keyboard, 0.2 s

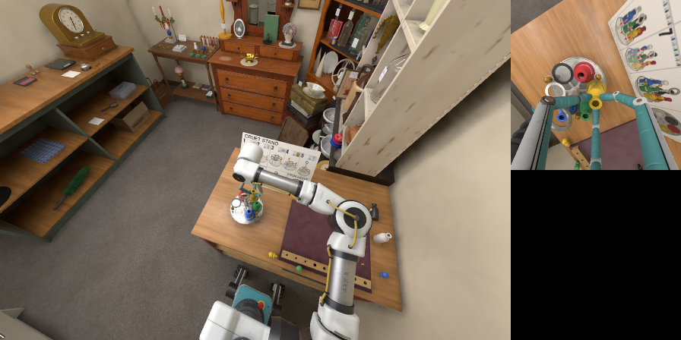R -11 782 377, 2 100 -2, 97 -2 26, 15, tips 0 -14 199, 12 7 198, -12 7 199. Base. Camera 1726, 0 84 55, 100 0 0

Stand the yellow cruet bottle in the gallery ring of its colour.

> f17 x15
